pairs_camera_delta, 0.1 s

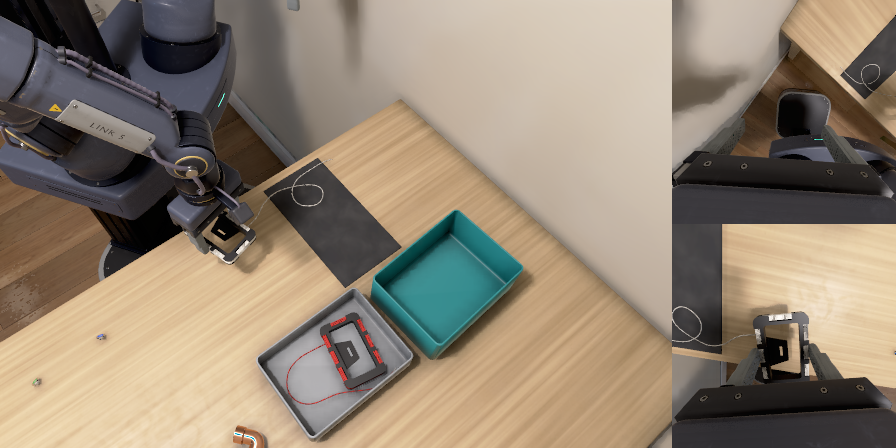R -195 9 899, 0 50 86, -59 70 -41, 69. L -53 -425 951, 0 50 87, -32 82 -47, 110. Camera 867, 0 -50 -87

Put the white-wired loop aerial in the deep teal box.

R: position x=+19 y=-23 z=-44 rotation rx=+0.0 ry=-2.9 rz=-5.0 grip=-10 | L: position x=+0 y=+0 z=+0 rotation rx=+0.0 ry=+0.1 rz=+0.0
